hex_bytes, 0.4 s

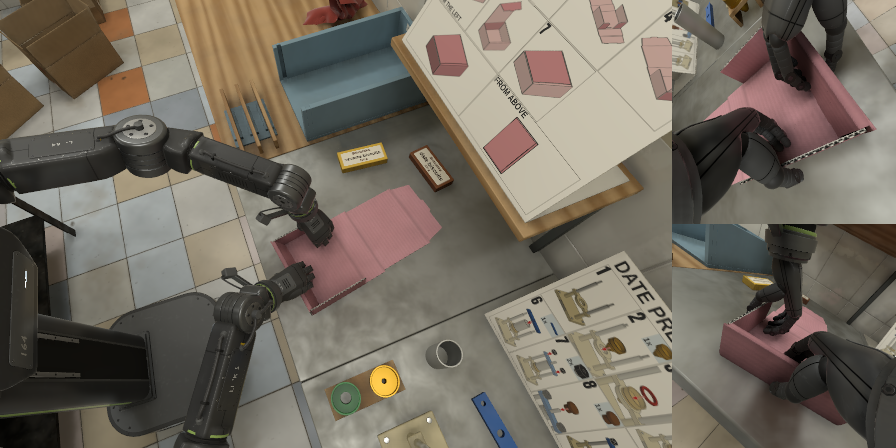R -118 801 222, -4 96 28, 85 -11 52, 22, tips 13 27 105, 18 61 105, 3 61 105, -11 61 102, -23 59 92. L -82 803 328, -20 92 32, -67 -37 65, 31, tips 12 -12 105, 17 -54 103, 3 -57 103, -11 -56 102, -23 -59 92. Base. Camera 1641, -2 92 40, 100 2 0

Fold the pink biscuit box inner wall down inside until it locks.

8148017C0800800800F4582692276A7F57527C97FF7A37D780A7E47F28017F38008008008008008008007F58008008007F57BE8008017BF8088007728007FF771800800800800
